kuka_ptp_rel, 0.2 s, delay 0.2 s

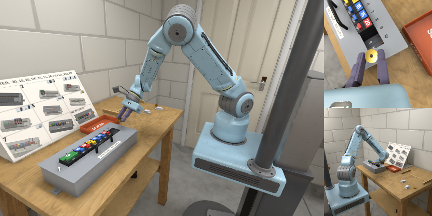R joints -47 44 -47 121 79 79 19, 523 221 1012, 23 68 -69, 94 -33 -1, 24. Torso joints 596. Camera 104 747 1325, 35 -86 -37, -91 -40 6

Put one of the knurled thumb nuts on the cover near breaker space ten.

PTP_REL {A1 0.29, A2 0.55, A3 0.37, A4 0.09, A5 0.51, A6 0.15, A7 -0.71}
GRIP(0.4)
